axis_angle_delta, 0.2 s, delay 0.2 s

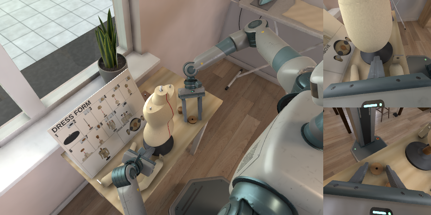R 410 -210 18, -47 41 -78, 66 75 0, 67. L 458 67 29, 13 -75 -65, -99 -17 0, 0. Base. Camera 194 383 948, 34 -48 -81, -79 -62 4

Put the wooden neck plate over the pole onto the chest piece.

right position: 0.1 0.0 -0.1; gripper: 3.6
left position: 0.0 -0.1 -0.8; rotation: 0.83 0.55 0.07 0.7
base: 0.0 0.0 0.0
